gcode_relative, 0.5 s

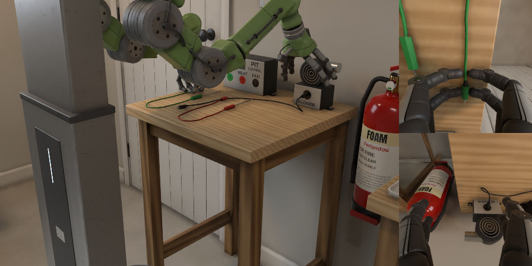R 538 -249 141, 47 -5 -88, 1 100 -6, 126, tips 18 -74 147, 18 74 147, -18 74 147, -18 -74 147. L 508 247 -3, 1 0 -100, 0 100 0, 8, tips 18 12 130, 18 -12 130, -18 -13 130, -18 13 130. Base. Camera -568 -978 454, 63 69 -36, 74 -68 -1

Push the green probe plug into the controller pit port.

T2 G91 G1 X0.3 Y0.1 Z0.0 A0.0 B0.0 C0.0 S0.0
T2 M100 (thumb) 0.0 -4.4 -0.3
T2 M100 (index) 0.0 5.7 0.0
T2 M100 (middle) 0.0 -3.4 -0.1
T2 M100 (ring) 0.0 3.4 -0.1
